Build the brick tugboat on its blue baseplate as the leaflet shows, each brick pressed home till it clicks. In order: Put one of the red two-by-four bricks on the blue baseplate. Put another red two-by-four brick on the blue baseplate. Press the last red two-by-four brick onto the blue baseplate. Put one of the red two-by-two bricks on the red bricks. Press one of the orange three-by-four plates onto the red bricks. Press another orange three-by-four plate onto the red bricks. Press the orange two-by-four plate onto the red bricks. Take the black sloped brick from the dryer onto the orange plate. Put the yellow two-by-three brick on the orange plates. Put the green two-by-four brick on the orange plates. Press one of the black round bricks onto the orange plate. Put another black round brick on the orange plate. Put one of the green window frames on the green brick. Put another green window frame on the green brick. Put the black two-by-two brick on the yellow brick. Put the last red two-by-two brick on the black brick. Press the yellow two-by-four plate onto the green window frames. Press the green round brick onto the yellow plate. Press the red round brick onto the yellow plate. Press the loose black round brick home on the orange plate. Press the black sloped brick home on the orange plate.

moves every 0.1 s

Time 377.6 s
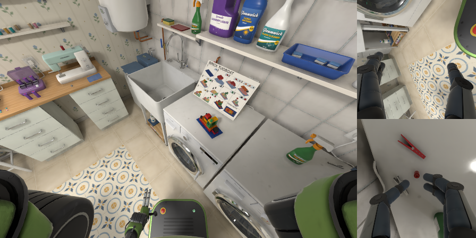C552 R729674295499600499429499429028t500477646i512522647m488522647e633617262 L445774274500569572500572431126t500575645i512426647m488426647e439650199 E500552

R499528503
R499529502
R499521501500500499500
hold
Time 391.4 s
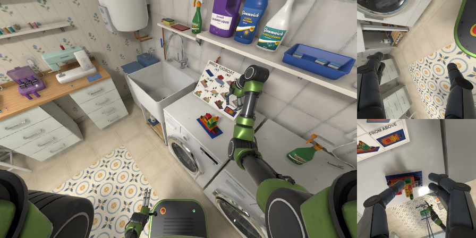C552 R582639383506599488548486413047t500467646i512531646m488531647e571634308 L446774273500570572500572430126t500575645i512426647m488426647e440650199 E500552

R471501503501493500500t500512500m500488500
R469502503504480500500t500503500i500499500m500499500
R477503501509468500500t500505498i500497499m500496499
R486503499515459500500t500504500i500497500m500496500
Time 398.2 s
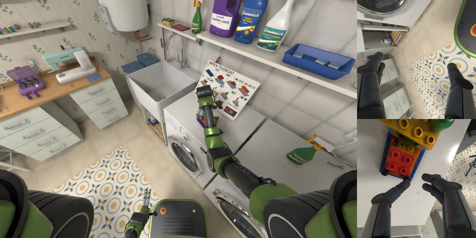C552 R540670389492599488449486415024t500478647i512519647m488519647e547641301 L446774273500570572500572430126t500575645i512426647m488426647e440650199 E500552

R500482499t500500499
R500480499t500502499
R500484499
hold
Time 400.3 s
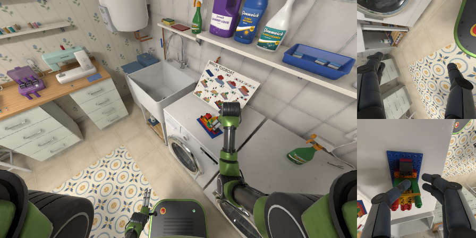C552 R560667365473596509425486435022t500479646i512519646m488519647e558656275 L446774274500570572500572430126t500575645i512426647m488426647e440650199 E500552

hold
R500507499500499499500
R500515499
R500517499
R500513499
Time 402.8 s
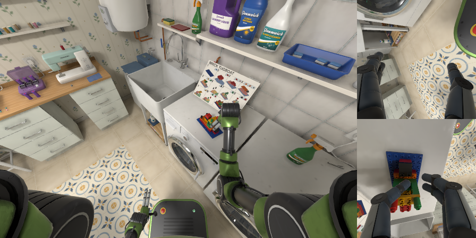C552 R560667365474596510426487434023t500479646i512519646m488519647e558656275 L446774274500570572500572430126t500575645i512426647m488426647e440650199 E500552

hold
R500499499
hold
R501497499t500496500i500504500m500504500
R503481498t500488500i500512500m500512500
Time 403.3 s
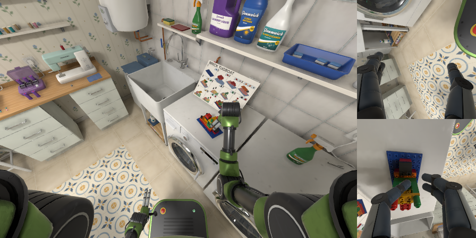C552 R560666365474596509426487434023t500479646i512520647m488520647e558656275 L446774274500570572500572430126t500575645i512426647m488426647e440650199 E500552

R509463495t500487500i500513500m500514500
R521451488
R533451481m500505500
R539460477
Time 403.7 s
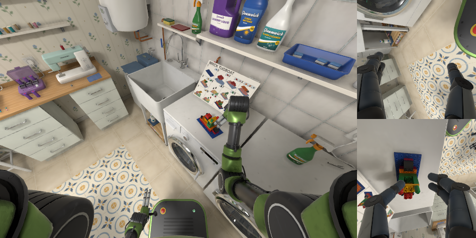C552 R566653362474596510426487434048t500467646i512532647m488533647e560654281 L446774273500570572500572430126t500575645i512426647m488426647e440650199 E500552

R538470478i500501500
R526482485
hold
hold
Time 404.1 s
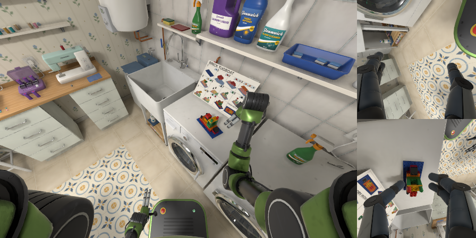C552 R576645357474596510426487434049t500466646i512533647m488533647e564652283 L445774274500570572500572430126t500575645i512426647m488426647e440650199 E500552

hold
hold
hold
hold
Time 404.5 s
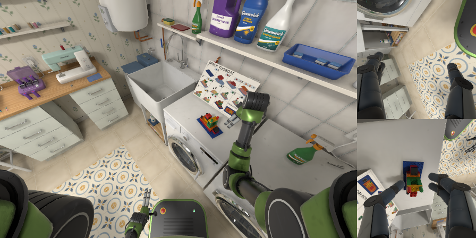C552 R576645357474596509426487434049t500466646i512533647m488533647e565652283 L446774273500570572500572430126t500575645i512426647m488426647e440650199 E500552

hold
hold
hold
hold
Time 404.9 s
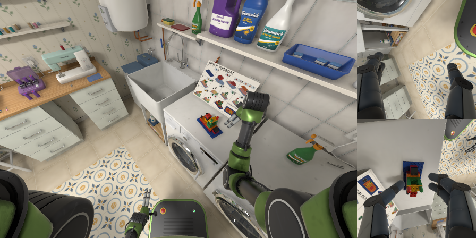C552 R576645357474596509426487434049t500466646i512533647m488533647e565652283 L446774273500570572500572430126t500575645i512426647m488426647e440650199 E500552

hold
hold
hold
hold
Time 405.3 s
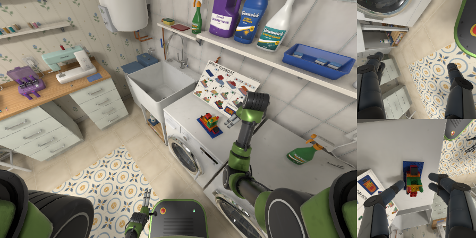C552 R576645357474596509426487434049t500466646i512533647m488533647e565652283 L446774273500570572500572430126t500575645i512426647m488426647e440650199 E500552

done
